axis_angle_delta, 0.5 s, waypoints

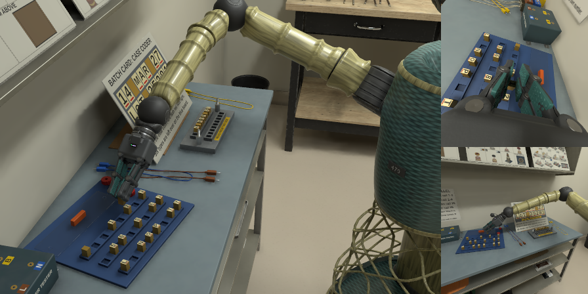R 904 -278 98, 67 44 -60, 55 -83 0, 15. Base. Camera 1294 831 939, -45 -72 -52, -85 53 1

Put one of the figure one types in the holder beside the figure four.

position: -15.2 -10.6 2.2; rotation: 0.00 0.06 1.00 4.6; gripper: 0.9
base: 0.0 0.0 0.0
